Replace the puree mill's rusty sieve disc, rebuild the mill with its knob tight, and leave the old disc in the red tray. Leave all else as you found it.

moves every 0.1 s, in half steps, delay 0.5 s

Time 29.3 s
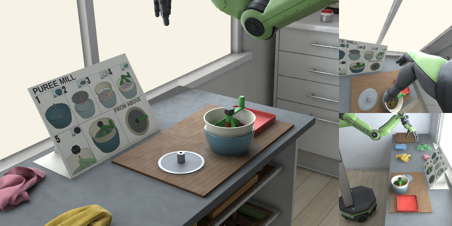C523 R491573597500600500482500598096t515488623i521606624m504606625r487607622e553564546

B505500471
R504500502 B507500455
B508500443
R503500503 B509499436
B510499433
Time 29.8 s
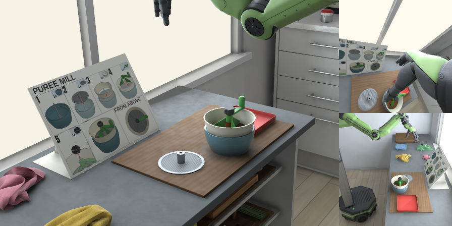C523 R492573598500600500483500599096t515488623i521606624m504606625r487607622e554564546

R501498498500500500500 B510499435
B509500442
R498500499 B507500453
R498500499 B505500467
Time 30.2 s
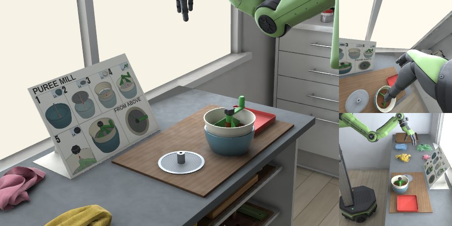C523 R518573615500600500500500600096t515488623i521606624m504606625r487607622e569564553

B503500482
R497498497
hold
R496500498500500500500
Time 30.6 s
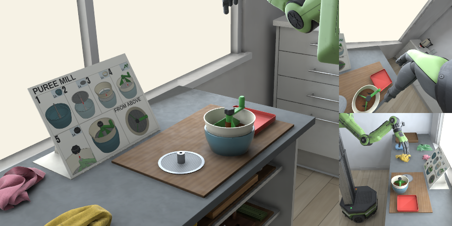C523 R545573626500600500516500599096t515488623i521606624m504606625r487607622e587564557

R500500500
hold
hold
hold
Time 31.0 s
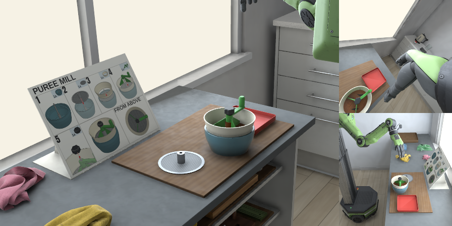C523 R553573629500600500521500598096t515488623i521606624m504606625r487607622e590564558

hold
R498502499
R500510500e500510500
R500522500e500522500
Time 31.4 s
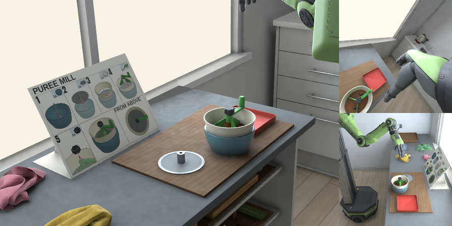C523 R552573629500600500521500598096t515488623i521606624m504606625r487607622e589564558

R500532500e500532500
R500538500e500538500
R500546500e501544498
R501552498e503546497
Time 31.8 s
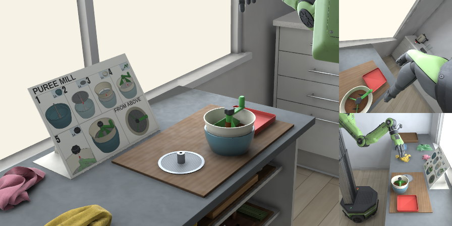C523 R552575629500600500521500598096t515488623i521606624m504606625r487607622e589565558

R501546498e501544498
R500540500e500540500
R500538500e500540500
R498540499e500540500
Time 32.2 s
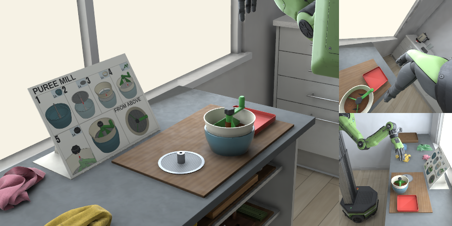C523 R552583629500600500521500598096t515488623i521606624m504606625r487607622e590573558

R500538500e500540500
R500540500e500540500
R500538500e500540500
R501540498e500540500
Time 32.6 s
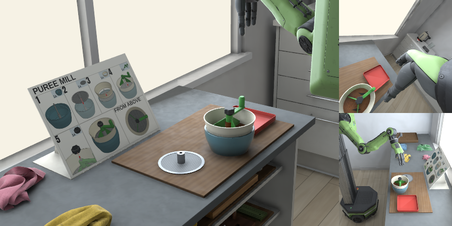C523 R552593629500600500521500598096t515488623i521606624m504606625r487607622e590582557

R501540498e500542500
R500542500e500542500
R500540500e500542500
R500542500e500542500
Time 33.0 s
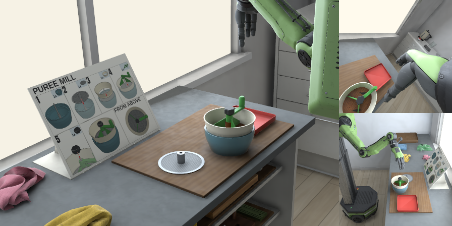C523 R552603629500600500521500598096t515488623i521606624m504606625r487607622e590591557

R500544500e500542500
R500542500e500542500
R498540499e500542500
R499540497e500542500
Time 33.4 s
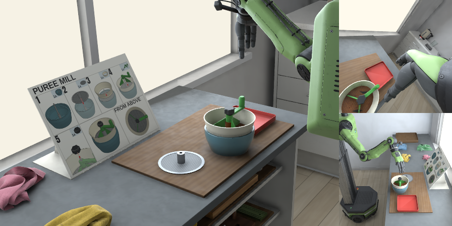C523 R552612629500600500521500598096t515488623i521606624m504606625r487607622e590601557

R501538498e500540500
R500532500e499536502
R500522500e497528503
R500512500e499516502
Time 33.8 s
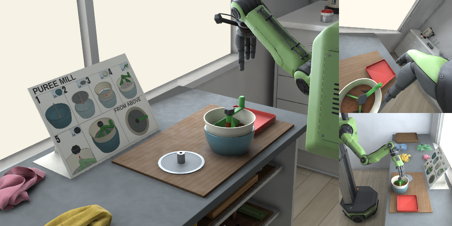C523 R552621629500600500521500598096t515488623i521606624m504606625r487607622e590610557

hold
hold
hold
hold
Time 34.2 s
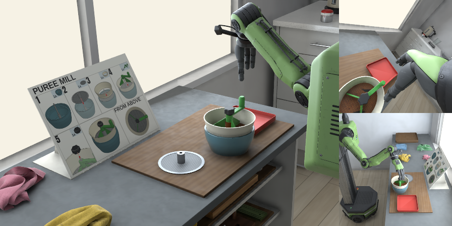C523 R552628629500600500521500598096t515488623i521606624m504606625r487607622e589618558

hold
Ri501500500r500494501
Ri502500500m501500500r500467498
Rm502500500r502438474
Ri502500500r502445453
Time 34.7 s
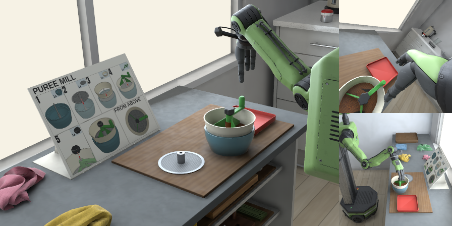C523 R552628629500600500521500598096t515488623i521606624m504606625r487607622e589619558

Rr504471450
Rr501493473
hold
Rr500500495
R498508499t500507501i500490501m500492500r500501496
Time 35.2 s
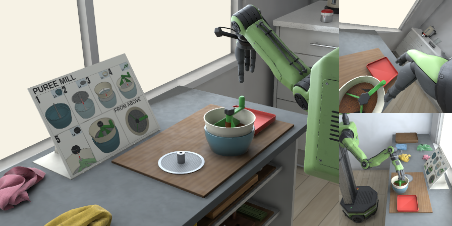C523 R552628629500600500521500598096t515488623i523605624m506606625r489546597e589619558

R496520498t500512501i500485501m500488500
R496538498t500512501i500487500m500488500
R494554499500498500500t500513500i500489500m500488500
R494556499t500512500i500488500m500488500
